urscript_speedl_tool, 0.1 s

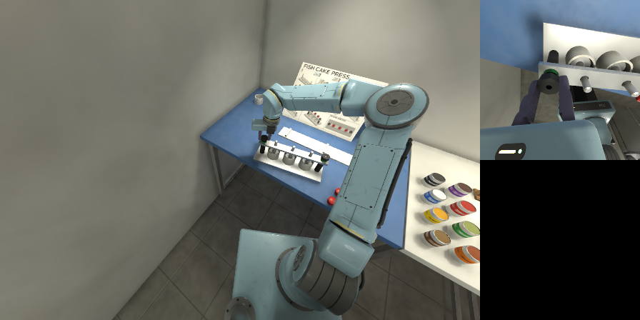R 127 514 529, 0 100 -1, 100 0 -7, 31. Camera 637, 0 79 61, 100 0 0

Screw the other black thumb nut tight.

speedl(in_tool([-0.029, -0.003, 0.005, 0.00, -0.04, 1.71]), a=5)
rq_move(253)
